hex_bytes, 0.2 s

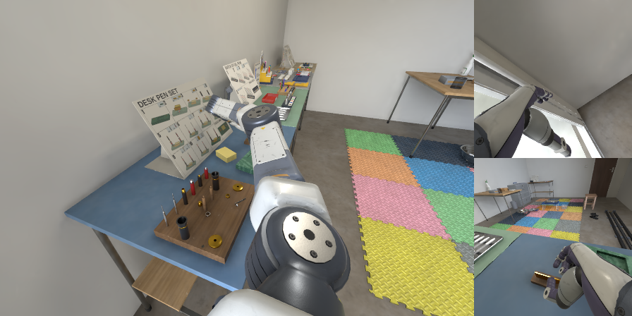R 63 394 838, 23 77 60, 94 0 -35, 11, tips 17 29 106, 17 65 108, 6 44 74, -10 40 66, -21 39 60. L -455 281 -425, 0 100 0, 93 0 -38, 96, tips 15 12 123, 21 -106 124, 4 -106 125, -13 -107 122, -28 -104 102. Head -68 34. Camera 1232, 0 56 83, 100 0 0

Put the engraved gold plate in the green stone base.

81B80E81C7EC81481CE36800800800800800800800800800800800800800800800800800800800800800000800800800800800800800800800800800800800800800800800
